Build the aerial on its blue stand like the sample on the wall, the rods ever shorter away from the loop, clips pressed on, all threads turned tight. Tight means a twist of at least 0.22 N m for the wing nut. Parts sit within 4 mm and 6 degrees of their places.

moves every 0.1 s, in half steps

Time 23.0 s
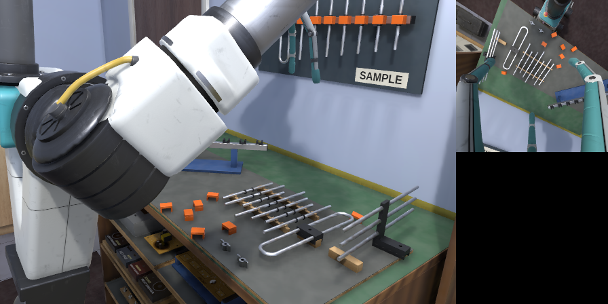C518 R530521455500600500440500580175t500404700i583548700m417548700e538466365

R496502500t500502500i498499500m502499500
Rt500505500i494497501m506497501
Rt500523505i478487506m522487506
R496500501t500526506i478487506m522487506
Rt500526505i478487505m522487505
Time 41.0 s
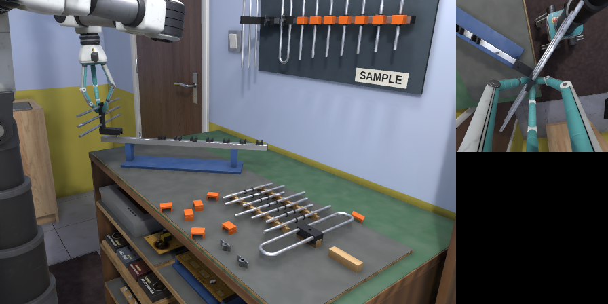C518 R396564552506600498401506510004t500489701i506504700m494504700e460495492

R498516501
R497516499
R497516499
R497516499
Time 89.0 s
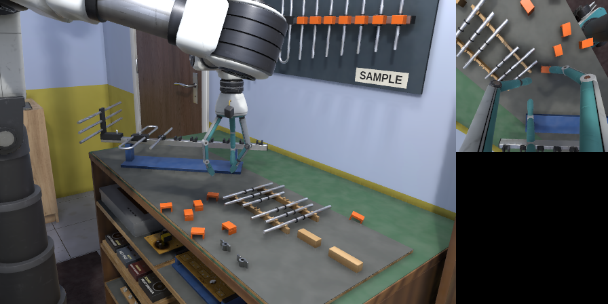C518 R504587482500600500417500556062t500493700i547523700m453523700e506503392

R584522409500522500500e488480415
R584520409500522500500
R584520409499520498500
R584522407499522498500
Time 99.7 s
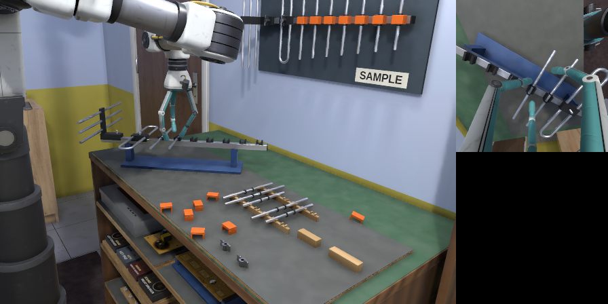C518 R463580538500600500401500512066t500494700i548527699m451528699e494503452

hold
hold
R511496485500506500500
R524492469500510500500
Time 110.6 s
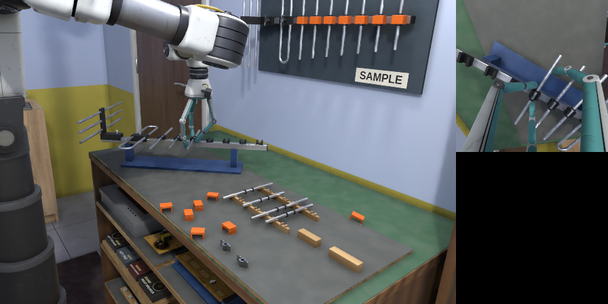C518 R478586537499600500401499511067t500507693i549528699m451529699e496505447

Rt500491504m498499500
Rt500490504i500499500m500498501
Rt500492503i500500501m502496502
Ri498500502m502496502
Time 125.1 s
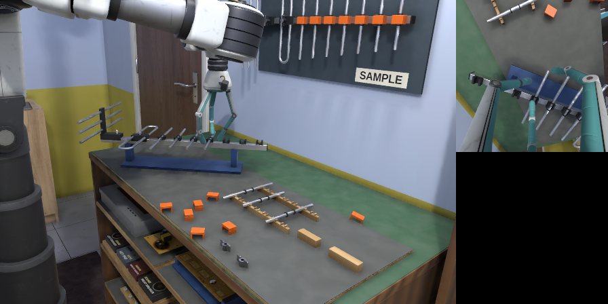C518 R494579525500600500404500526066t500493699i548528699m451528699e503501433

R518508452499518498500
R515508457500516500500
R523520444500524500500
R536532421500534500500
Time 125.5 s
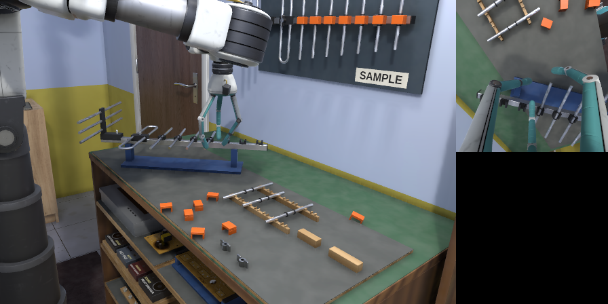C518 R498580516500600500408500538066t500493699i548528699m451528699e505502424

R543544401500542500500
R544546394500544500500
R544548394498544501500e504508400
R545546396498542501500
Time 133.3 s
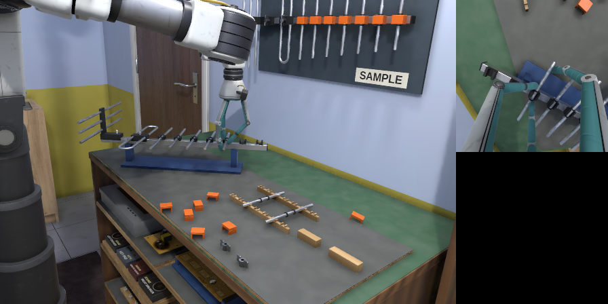C518 R505586534500600501401500512065t500508692i547524700m452527700e499503442

Rt500491504i498497500m503494500
Rt500491504i500499500m502495500
Rt500490504m501496500
Rt500491504i500498500
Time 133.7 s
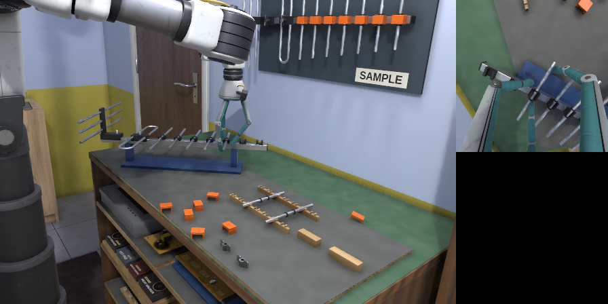C518 R505586534500600501401500512062t500497697i548524700m452526700e499503442

hold
hold
R494500500
R486496501497502499500
R483476500
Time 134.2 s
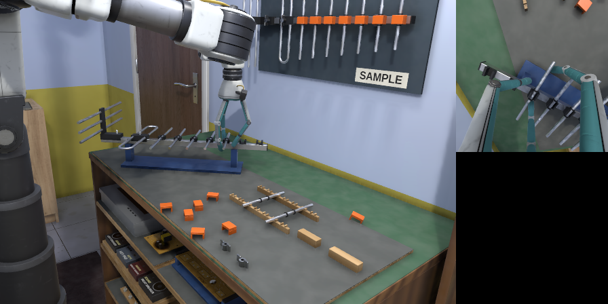C518 R504586534500600500401500512064t500493699i548523700m452524700e499503442

R488456496t500498501
R504452471500508500500
R520464441500516500500t500499500
R521482444500514500500t500501500
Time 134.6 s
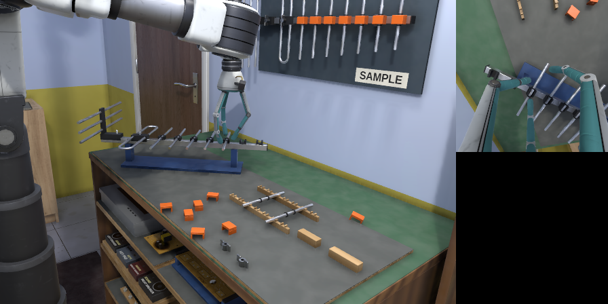C518 R504579531500600500401500515063t500491700i548522700m453522700e502500438

R511492468500508500500t500502500
Rt500502500
hold
hold
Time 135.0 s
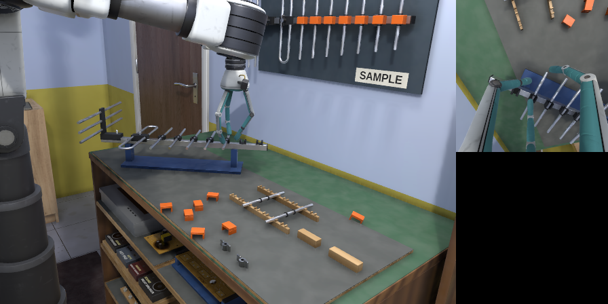C518 R506578525500600500402500520062t500493700i548522700m453522700e503500434

R503502486500504500500
R512504465500510500500
R517508450500514500500
R516508448500514500500
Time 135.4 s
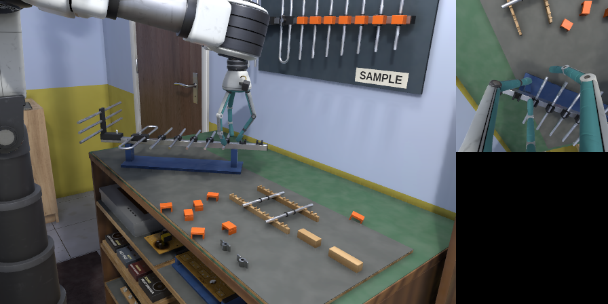C518 R508578521500600500403500525062t500493700i548522700m453522700e505500429

R523512437500516500500
R531518419500522500500
R538526401500526500500
R541530391500528500500
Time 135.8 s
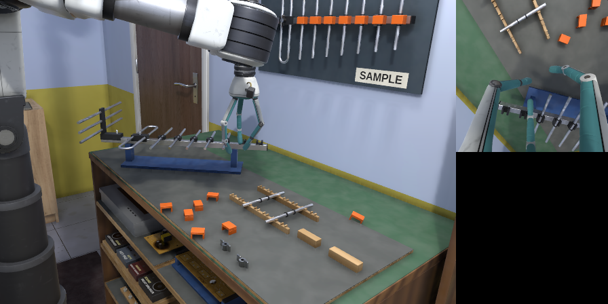C518 R514581507500600500407500537062t500493700i548522700m453522700e507502416

R543530391500528500500e505500399
R544528393500530500500
R542528393498530501500
R542528393498530501500
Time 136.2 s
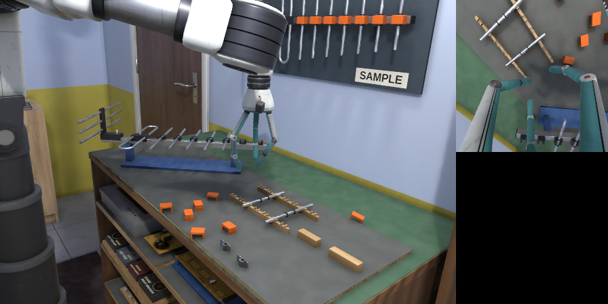C518 R522586488500600500415500553062t500493700i548522700m453522700e507502397

R541530391500528500500
R542528393500528500500
R541528391499528498500
R544528393499528498500
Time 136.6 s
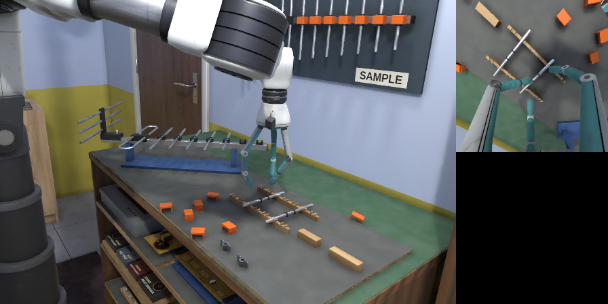C518 R529591471500600500425500566062t500493700i548522700m453522700e504502381

R541530396500528500500e481486426
R540528400500528500500
R531526419498522501500
R521524444498516501500
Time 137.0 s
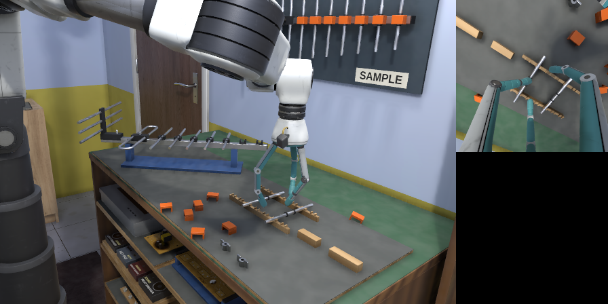C518 R537596450500600500438500579062t500493700i548522700m453522700e501500369

R510518470
hold
R497504497499500498500
hold
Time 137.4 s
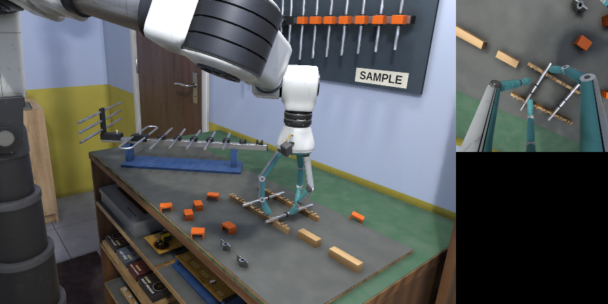C518 R539599446500600500441500581062t500493700i548522700m453522700e500500367

R496500501
hold
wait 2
R499498503
hold
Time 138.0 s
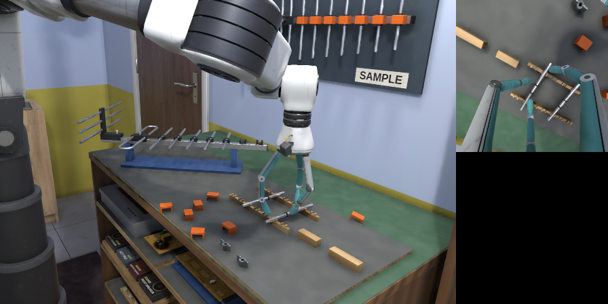C518 R539599446500600500441500581062t500493700i548522700m453522700e500500367

hold
hold
Rt500505498i503507500m497507500
Rt500510497i507509500m493509500
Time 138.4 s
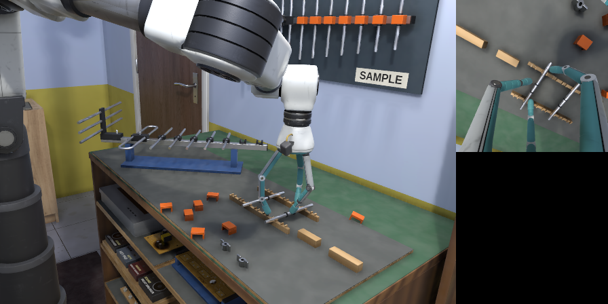C518 R539598447500600500441500581063t500496699i549526700m452526700e500500368

Rt500510497i507509500m493508500
Rt500509496i508506499m492505499
hold
Rt500504498m496502500
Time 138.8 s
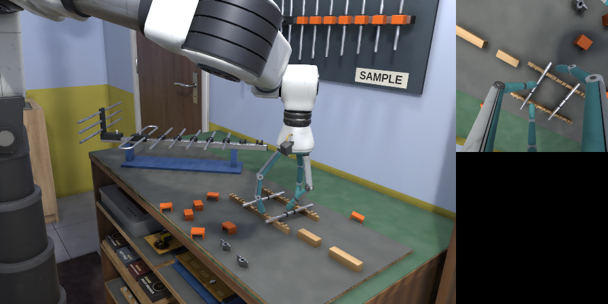C518 R539598447500600500441500581081t500507694i558533699m443533699e500500368

Rt500502499
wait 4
R497502499
hold
hold
R496500500
hold
hold
R495516498
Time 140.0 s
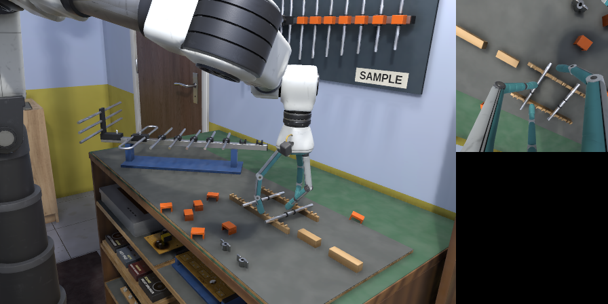C518 R539599446500600500441500581083t500508693i558534699m442533700e500500367

R493532494
R493542494
R497538497
R497524499
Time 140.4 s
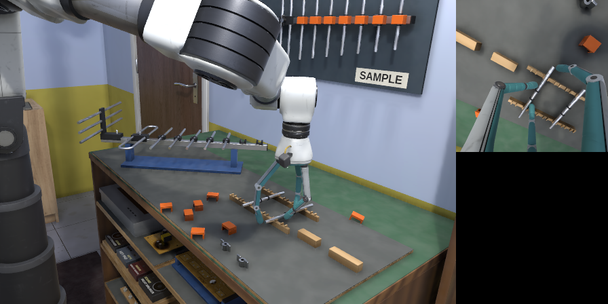C518 R539605446500600499441500581083t500508693i558534699m442533700e500502368

hold
hold
hold
Rt500509495i491495500m508496500
hold
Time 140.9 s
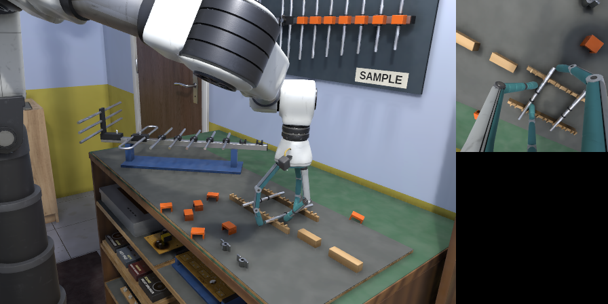C518 R539606445500600500441500581083t500509693i558533699m442533700e500503368

Rt500509495i492495500m507496500
Rt500509495i494496501m506496500
Ri493494501m508494500
Ri493492500m508493500
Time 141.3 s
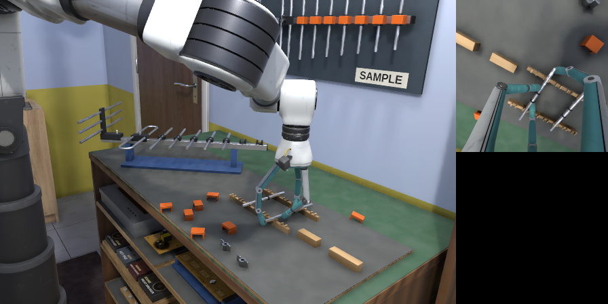C518 R539606445500600499441500581077t500516689i550531700m449531700e500503368

Ri494490500m507492500
Ri495489500m506491500
Rm505490500
hold
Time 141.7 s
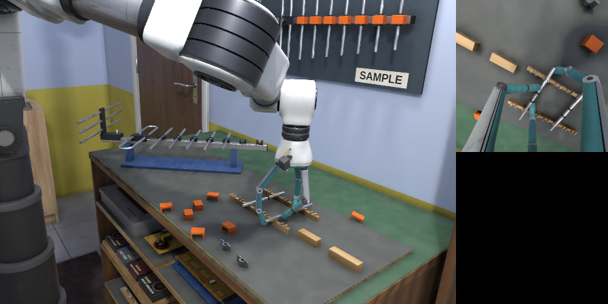C518 R539606445500600500441500581074t500515689i549529700m451529700e500503368

hold
R497476503
R495454510500498500500
R490442540502490499500
R484446573500480500500
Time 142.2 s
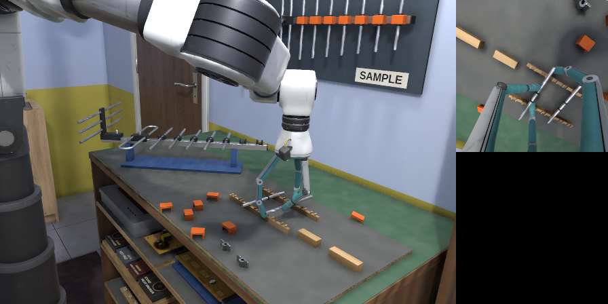C518 R538600448500600500439500580074t500515689i549529700m451529700e500501368

R478454601500472500500e525498568
R476460615498470501500e527498584
R475464617500468500500
R475466617500468500500
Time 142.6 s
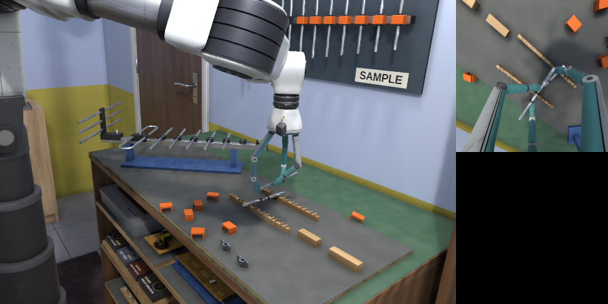C518 R535593464500600500428500569074t500515689i549529700m451529700e505501382

R475468617500466500500
R476468619500468500500
R474468620500468500500
R474466620502468499500
